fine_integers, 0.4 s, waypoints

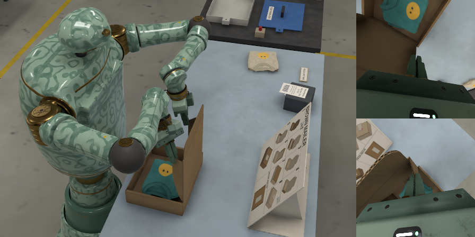R 397 -89 247, 37 -22 -90, -52 -86 0, 2. L 377 103 246, 19 6 -98, -31 95 0, 2. Base. Camera 767 -1092 1366, -25 71 -66, 95 32 -1
39735,-8872,24733,28493,-7902,6385,217,37688,10310,24619,-4611,29036,487,227,0,0,0

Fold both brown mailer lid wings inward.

39906,-8630,24736,28195,-8797,6206,211,37674,10234,24576,-4563,29059,396,0,-6,-3,0
